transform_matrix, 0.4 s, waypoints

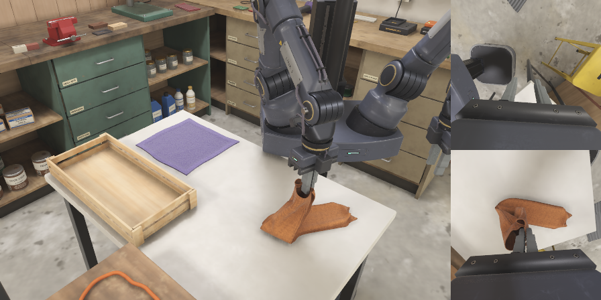R 466 -141 937, 0 -1 -100, -52 85 -1, 3. L 367 211 944, -1 0 -100, 100 1 -1, 35. Base. Camera 1171 -321 1528, -82 -3 -57, -4 100 0
right matrix: -0.852 -0.524 0.001 0.466 -0.524 0.852 -0.009 -0.141 0.004 -0.009 -1.000 0.937; gripper: 0.003
left matrix: -0.009 1.000 -0.005 0.367 1.000 0.009 -0.003 0.211 -0.003 -0.005 -1.000 0.944; gripper: 0.035
base: 0.000 0.000 0.000

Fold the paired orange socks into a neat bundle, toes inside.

right matrix: -0.946 -0.324 -0.002 0.435 -0.324 0.946 -0.007 -0.076 0.004 -0.006 -1.000 0.899; gripper: 0.000
left matrix: -0.009 1.000 -0.005 0.367 1.000 0.009 -0.004 0.211 -0.004 -0.005 -1.000 0.944
